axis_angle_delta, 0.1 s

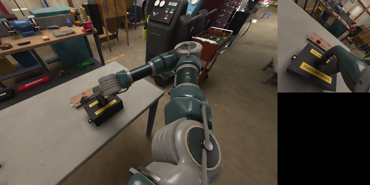R 474 -249 92, 8 1 -100, 98 -18 7, 8, tips 16 33 124, 24 56 126, 8 56 125, -11 43 56, -22 42 51. Base. Camera 98 -71 542, 39 -57 -72, -82 -57 0

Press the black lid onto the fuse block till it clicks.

position: -0.1 0.1 -1.2; rotation: -0.16 0.96 -0.23 0.1; gripper: 0.0; thumb: 0.4 2.6 -1.0; index: -0.3 -1.2 -0.6; middle: -0.2 -1.1 -0.6; ring: 0.0 0.0 0.0; little: 0.0 0.0 0.0
base: 0.0 0.0 0.0
